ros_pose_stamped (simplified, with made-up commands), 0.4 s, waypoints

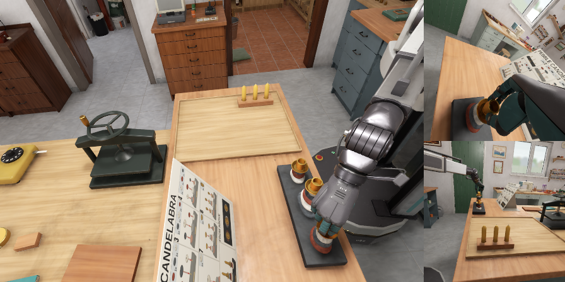R 446 632 941, -1 0 -100, 52 85 -1, 19, tips 13 28 121, 25 63 123, 6 63 122, -8 29 69, -17 30 59. Base. Camera 649 913 1532, 17 -67 -72, -98 -15 -9
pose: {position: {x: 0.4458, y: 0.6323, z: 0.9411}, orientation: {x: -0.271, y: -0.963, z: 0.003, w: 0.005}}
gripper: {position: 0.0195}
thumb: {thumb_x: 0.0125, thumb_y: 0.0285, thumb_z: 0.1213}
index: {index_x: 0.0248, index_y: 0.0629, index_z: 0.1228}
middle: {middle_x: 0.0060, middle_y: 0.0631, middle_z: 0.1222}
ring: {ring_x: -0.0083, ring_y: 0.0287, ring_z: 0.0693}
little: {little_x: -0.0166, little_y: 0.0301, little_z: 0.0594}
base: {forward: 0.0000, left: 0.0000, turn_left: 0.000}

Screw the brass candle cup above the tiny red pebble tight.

pose: {position: {x: 0.4434, y: 0.6319, z: 0.9415}, orientation: {x: -0.650, y: -0.760, z: 0.000, w: -0.001}}
gripper: {position: 0.0057}
thumb: {thumb_x: 0.0187, thumb_y: 0.0429, thumb_z: 0.1172}
index: {index_x: 0.0217, index_y: 0.0525, index_z: 0.1200}
middle: {middle_x: 0.0056, middle_y: 0.0548, middle_z: 0.1192}
ring: {ring_x: -0.0082, ring_y: 0.0284, ring_z: 0.0644}
little: {little_x: -0.0166, little_y: 0.0311, little_z: 0.0574}
base: {forward: -0.0002, left: 0.0001, turn_left: 0.000}
